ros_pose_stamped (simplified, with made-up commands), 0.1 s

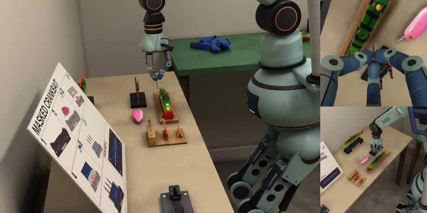R 406 64 960, 0 0 -100, 100 2 0, 3, tips 0 -9 146, 8 4 146, -9 5 146. Base. Camera 478 1419 1398, -5 -93 -38, -100 8 -6
pose: {position: {x: 0.4056, y: 0.0636, z: 0.9601}, orientation: {x: -0.702, y: -0.713, z: 0.000, w: 0.002}}
gripper: {position: 0.0028}
thumb: {thumb_x: 0.0000, thumb_y: -0.0091, thumb_z: 0.1461}
index: {index_x: 0.0080, index_y: 0.0044, index_z: 0.1462}
middle: {middle_x: -0.0085, middle_y: 0.0052, middle_z: 0.1456}
base: {forward: 0.0000, left: 0.0000, turn_left: 0.000}

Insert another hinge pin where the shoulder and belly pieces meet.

pose: {position: {x: 0.3979, y: 0.0650, z: 0.9591}, orientation: {x: -0.702, y: -0.713, z: 0.001, w: 0.001}}
gripper: {position: 0.0000}
thumb: {thumb_x: 0.0000, thumb_y: 0.0039, thumb_z: 0.1391}
index: {index_x: -0.0087, index_y: -0.0055, index_z: 0.1344}
middle: {middle_x: 0.0073, middle_y: -0.0038, middle_z: 0.1347}
base: {forward: 0.0001, left: 0.0000, turn_left: 0.000}
